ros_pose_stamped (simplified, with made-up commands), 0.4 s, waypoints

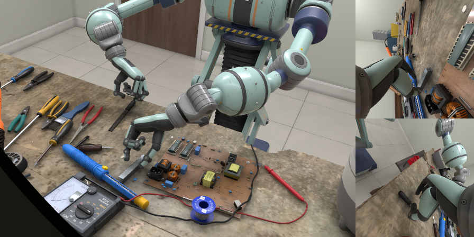R 560 -186 792, 41 5 -91, -13 99 0, 15, tips 17 26 106, 17 68 108, 6 43 74, -10 40 66. L 787 -18 797, 70 -4 -71, 7 100 1, 16, tips 15 -25 124, 15 -69 125, 6 -44 75, -10 -40 66. Camera 1389 364 1403, -76 -34 -56, -45 89 7
right_pose: {position: {x: 0.5601, y: -0.1859, z: 0.7923}, orientation: {x: -0.066, y: 0.975, z: 0.012, w: 0.210}}
right_gripper: {position: 0.0149}
right_thumb: {thumb_x: 0.0166, thumb_y: 0.0258, thumb_z: 0.1062}
right_index: {index_x: 0.0172, index_y: 0.0682, index_z: 0.1076}
right_middle: {middle_x: 0.0060, middle_y: 0.0434, middle_z: 0.0738}
right_ring: {ring_x: -0.0099, ring_y: 0.0400, ring_z: 0.0656}
left_pose: {position: {x: 0.7869, y: -0.0176, z: 0.7971}, orientation: {x: 0.033, y: 0.924, z: -0.009, w: 0.381}}
left_gripper: {position: 0.0161}
left_thumb: {thumb_x: 0.0151, thumb_y: -0.0250, thumb_z: 0.1242}
left_index: {index_x: 0.0154, index_y: -0.0686, index_z: 0.1250}
left_middle: {middle_x: 0.0063, middle_y: -0.0436, middle_z: 0.0746}
left_ring: {ring_x: -0.0098, ring_y: -0.0397, ring_z: 0.0658}

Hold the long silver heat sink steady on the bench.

right_pose: {position: {x: 0.5609, y: -0.1854, z: 0.7914}, orientation: {x: -0.066, y: 0.975, z: 0.012, w: 0.210}}
right_thumb: {thumb_x: 0.0166, thumb_y: 0.0256, thumb_z: 0.1063}
right_index: {index_x: 0.0167, index_y: 0.0678, index_z: 0.1077}
right_middle: {middle_x: 0.0059, middle_y: 0.0440, middle_z: 0.0746}
right_ring: {ring_x: -0.0092, ring_y: 0.0401, ring_z: 0.0654}
left_pose: {position: {x: 0.7879, y: -0.0175, z: 0.7788}, orientation: {x: 0.034, y: 0.924, z: -0.014, w: 0.382}}
left_gripper: {position: 0.0166}
left_thumb: {thumb_x: 0.0145, thumb_y: -0.0245, thumb_z: 0.1240}
left_index: {index_x: 0.0148, index_y: -0.0688, index_z: 0.1249}
left_middle: {middle_x: 0.0063, middle_y: -0.0441, middle_z: 0.0741}
left_ring: {ring_x: -0.0098, ring_y: -0.0396, ring_z: 0.0660}
